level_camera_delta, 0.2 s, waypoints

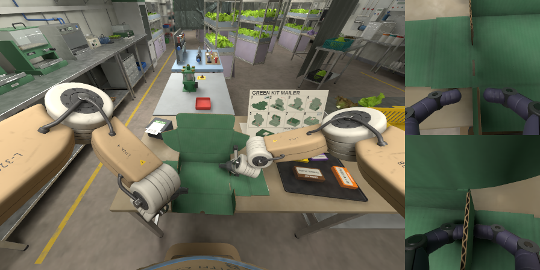R 132 588 377, -8 84 53, 100 9 2, 0, tips 0 -7 129, 0 7 130. L -119 535 240, 2 87 50, 100 0 -4, 27, tips 0 22 130, 0 -22 130. Base. Head 0 44. Camera 595, 0 70 72, 100 0 0

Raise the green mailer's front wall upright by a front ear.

R500504500500500500500t500510493i500482488 L500500500500500500493t500497500i500503500 B500500500 E499500
